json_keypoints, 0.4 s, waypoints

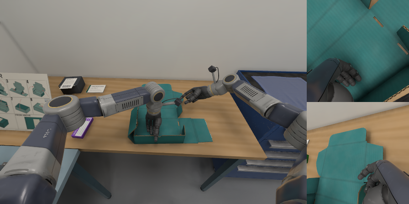R 615 -170 108, -33 83 -45, 87 9 -48, 48, tips 15 4 124, 16 90 125, 7 43 74, -10 40 67, -21 39 59. L 442 -17 34, -66 3 -75, -75 2 66, 66, tips 12 5 124, 21 -76 125, 3 -74 123, -12 -80 122, -28 -82 109. Base. Camera 112 -1 587, 71 0 -70, -1 -100 0
{"right": {"points": [654.6, -269.8, 162.1, 585.5, -173.2, 124.1, 644.6, -167.3, 91.7], "thumb": [15.1, 3.9, 124.3], "index": [15.6, 89.9, 125.0], "middle": [6.5, 43.4, 74.3], "ring": [-9.6, 40.2, 66.5], "little": [-21.2, 38.7, 59.4]}, "left": {"points": [522.1, -20.8, 123.6, 410.4, -16.5, 62.4, 474.3, -18.4, 5.6], "thumb": [12.1, 5.4, 124.5], "index": [20.8, -76.0, 125.3], "middle": [3.2, -74.2, 123.4], "ring": [-12.4, -80.5, 121.5], "little": [-27.9, -82.1, 108.8]}, "base": [0.0, 0.0, 0.000]}

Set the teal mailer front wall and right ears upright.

{"right": {"points": [635.1, -249.3, 113.3, 572.9, -147.1, 78.0, 631.4, -145.9, 43.8], "thumb": [15.2, 3.6, 124.1], "index": [15.6, 89.9, 124.8], "middle": [6.5, 43.4, 73.9], "little": [-21.0, 38.7, 59.4]}, "left": {"points": [522.6, -18.9, 114.8, 415.3, -14.6, 50.6, 467.1, -16.1, 2.7], "thumb": [14.7, -12.8, 127.3], "index": [21.0, -78.4, 125.7], "middle": [3.9, -79.1, 124.5], "ring": [-12.4, -80.6, 121.6]}}
